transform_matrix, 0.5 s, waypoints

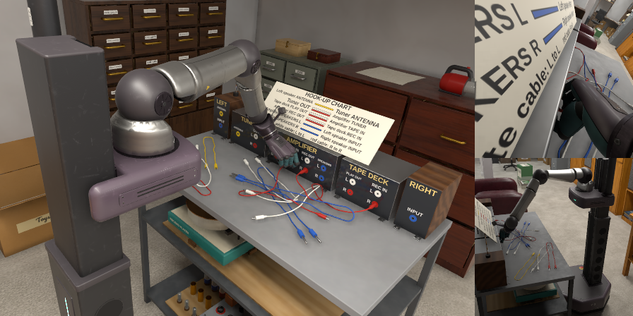R 697 86 26, 30 0 -95, -1 -100 0, 3, tips 16 34 106, 18 59 108, 7 45 62, -10 44 56, -22 42 50. Base. Camera -328 -666 697, 63 63 -46, 73 -68 6
matrix: 0.955 -0.008 0.298 0.697 -0.007 -1.000 -0.003 0.086 0.298 0.001 -0.955 0.026; gripper: 0.003; thumb: 0.016 0.034 0.106; index: 0.018 0.059 0.108; middle: 0.007 0.045 0.062; ring: -0.010 0.044 0.056; little: -0.022 0.042 0.050
base: 0.000 0.000 0.000

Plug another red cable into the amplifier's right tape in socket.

matrix: 0.958 0.001 0.287 0.673 0.001 -1.000 -0.002 0.084 0.287 0.002 -0.958 0.026; gripper: 0.007; thumb: 0.016 0.031 0.106; index: 0.018 0.063 0.108; middle: 0.007 0.044 0.069; ring: -0.010 0.039 0.061; little: -0.021 0.039 0.055
